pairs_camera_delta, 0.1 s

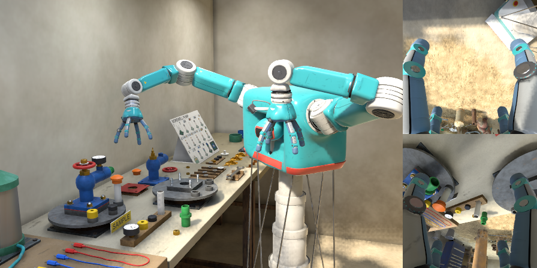R -274 19 1764, 6 97 -24, 98 -11 -19, 126, tips 0 -73 123, 72 0 123, 0 72 123, -72 0 123. L 232 33 1279, 2 98 19, -38 -17 91, 126, tips 0 73 123, 73 0 123, 0 -73 123, -73 0 123. Base. Camera 605, -2 -98 -19

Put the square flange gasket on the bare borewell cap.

R: position x=-15 y=+9 z=+58 rotation rx=+10.3 ry=+3.7 rz=+0.7 thumb thumb_x=+0 thumb_y=+0 thumb_z=+0 index index_x=+0 index_y=+0 index_z=+0 middle middle_x=+0 middle_y=+0 middle_z=+0 ring ring_x=+0 ring_y=+0 ring_z=+0 | L: position x=+0 y=+0 z=+0 | base forward=+0 left=+0 turn_left=+0.0
